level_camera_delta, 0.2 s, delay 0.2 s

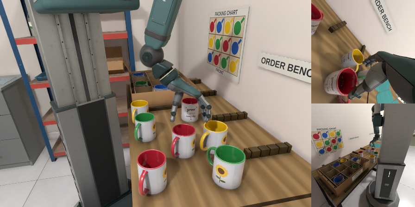R 97 300 545, 0 97 -24, 100 -1 -5, 91, tips 15 -7 124, 22 100 125, 4 100 125. Base. Camera 442, -2 41 91, 100 5 0

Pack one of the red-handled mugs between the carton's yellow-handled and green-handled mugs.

R449502427495521501499t500500500i500500500m500500500 B500500500
